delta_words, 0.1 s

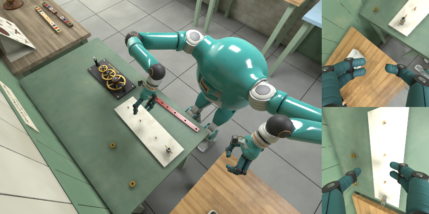R -100 820 467, -35 89 -29, 68 45 58, 65, tips 0 -42 146, 12 41 147, -12 41 147. L 255 725 179, -46 85 -26, 12 35 93, 38, tips 0 28 130, 12 -27 130, -12 -27 130. Base. Camera 956, 0 86 51, 100 0 0

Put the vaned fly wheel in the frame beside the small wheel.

R right 34 near 43 tipaway 4 tipright 6 open 1i500500500m500500500 L right 0 tipaway 0 open 1t500500500i500500500m500500500 B500500500
